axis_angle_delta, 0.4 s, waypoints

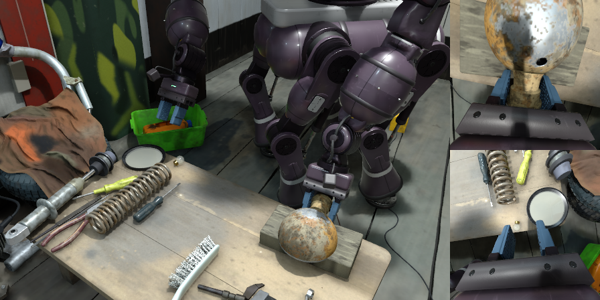R 516 77 134, 41 40 -82, 71 -71 1, 40. L 201 427 52, 30 33 -89, 77 -64 2, 49. Camera 519 1056 662, -13 -82 -55, -99 16 0

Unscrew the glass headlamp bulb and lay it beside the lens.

right position: 0.7 -1.8 3.0; rotation: 0.32 -0.95 -0.01 0.5
left position: -0.1 -0.1 -0.2; rotation: -0.90 -0.02 0.44 0.3; gripper: 3.9
